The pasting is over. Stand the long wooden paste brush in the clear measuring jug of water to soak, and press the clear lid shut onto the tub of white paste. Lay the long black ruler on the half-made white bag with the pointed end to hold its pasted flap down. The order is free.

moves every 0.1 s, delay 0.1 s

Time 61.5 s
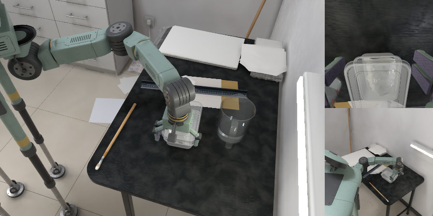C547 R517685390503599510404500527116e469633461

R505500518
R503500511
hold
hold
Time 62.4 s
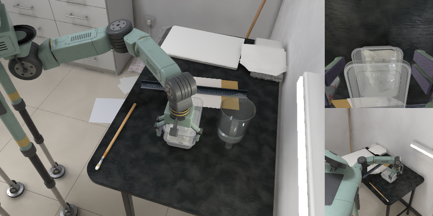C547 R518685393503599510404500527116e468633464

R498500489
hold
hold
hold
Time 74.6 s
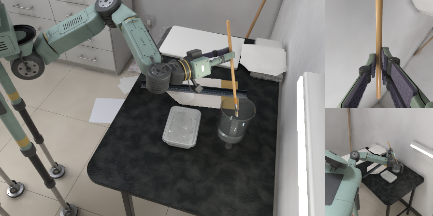C547 R556630429589500545459545580009e460618481

R502536497496500498500e507516496
R502534496495500499500e506510492
R502533496496500499500e504504490
R501526498497500499500e502498490
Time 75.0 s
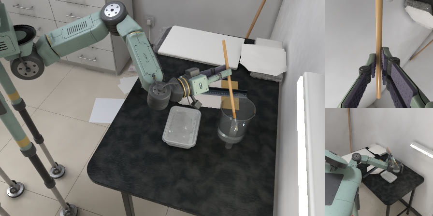C547 R556646428589500545461550577009e463625479

R500518499497500499500e502500493
R500513500e502502496
R500512500498500499500e501500496
R501507499
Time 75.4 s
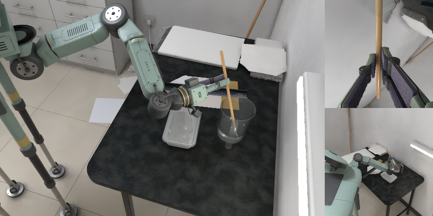C547 R556655427589500546461554575009e464625476

hold
R500501500500500501500
R500501500
R500501500500500501521
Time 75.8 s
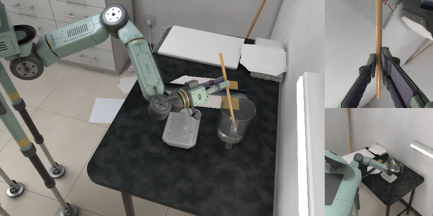C547 R557656427589500546462555574009e464625475

hold
hold
hold
hold
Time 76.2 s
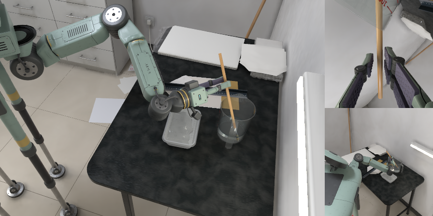C547 R557657427589500546462555575025e464625475

hold
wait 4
R500499499
hold
hold
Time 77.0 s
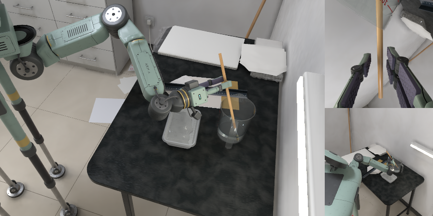C547 R557656427589500545462555575030e464625475

hold
R489500495500500500540
R478500490500500500540
R473499487500500500540
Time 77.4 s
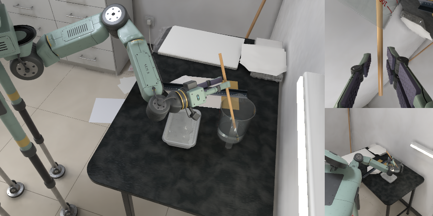C547 R554656426589501545462555575030e464624475

R474498489500500500540
R473495493500500500540
R471490497500500500540
R471486501500500500540
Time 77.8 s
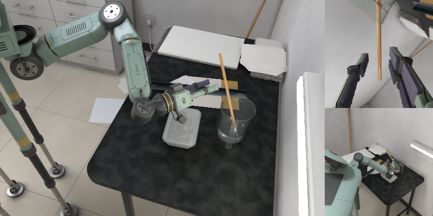C547 R544655422589501545462554575039e463622475

R471484503500499500540
R470482505500499499540
R472483505500499499540
R482489504500500500540
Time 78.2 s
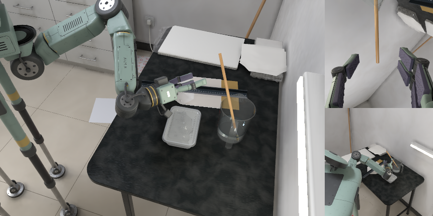C547 R530648423589500545462555575078e460616478

R493496502500500500537
hold
hold
hold
